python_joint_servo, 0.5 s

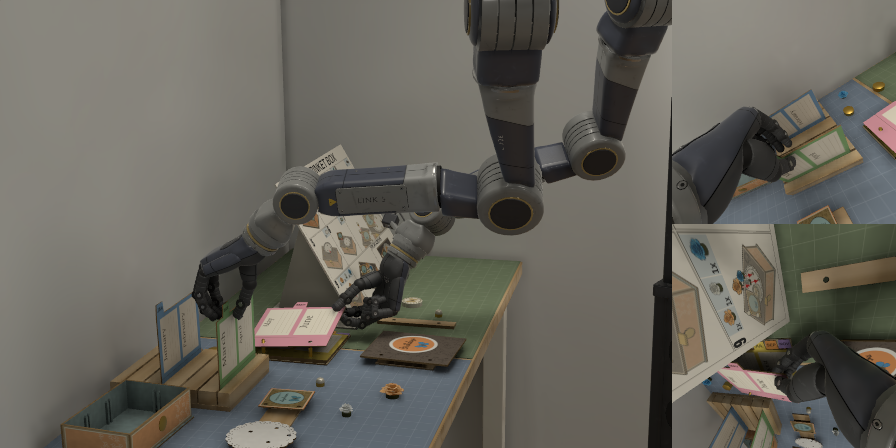R joints 30 31 -74 48 73 -36 114, 549 -38 57, 46 86 -24, -8 -23 -97, 0, tips 14 40 123, 24 51 125, 6 52 124, -10 43 56, -22 42 51. L joints -54 29 85 83 -15 -45 -12, 546 245 138, 12 -7 -99, -93 -36 -9, 13, tips 15 -33 125, 21 -61 125, 5 -61 125, -12 -62 121, -27 -63 109. Torso joints 782. Base. Camera -597 1442 678, 60 -77 -24, -79 -61 -2
right.servo_j([0.526, 0.546, -1.290, 0.845, 1.279, -0.621, 1.988])
right.gripper.move(0.000)
right.move_thumb(0.014, 0.040, 0.123)
right.move_index(0.024, 0.051, 0.125)
right.move_middle(0.006, 0.052, 0.124)
right.move_ring(-0.010, 0.043, 0.056)
right.move_little(-0.022, 0.042, 0.051)
left.servo_j([-0.945, 0.503, 1.491, 1.444, -0.257, -0.785, -0.207])
left.gripper.move(0.013)
left.move_thumb(0.015, -0.033, 0.125)
left.move_index(0.021, -0.061, 0.125)
left.move_middle(0.005, -0.061, 0.125)
left.move_ring(-0.012, -0.062, 0.121)
left.move_little(-0.027, -0.063, 0.109)
torso.move(0.782)
base.move(0.000, 0.000, 0.000)

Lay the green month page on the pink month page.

right.servo_j([0.502, 0.545, -1.274, 0.811, 1.307, -0.609, 1.951])
right.move_thumb(0.017, 0.057, 0.116)
right.move_index(0.021, 0.042, 0.121)
right.move_middle(0.005, 0.046, 0.120)
left.servo_j([-0.945, 0.501, 1.491, 1.439, -0.257, -0.779, -0.206])
left.move_little(-0.027, -0.062, 0.109)
